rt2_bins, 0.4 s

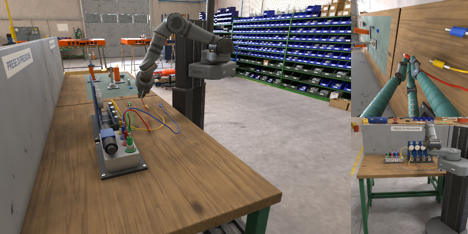R -238 -327 68, -62 38 -68, 76 52 -39, 11. Base. Camera 718 -1232 432, -57 74 -36, 80 61 -1

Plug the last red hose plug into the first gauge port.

0 158 78 172 88 87 117 255 128 128 128
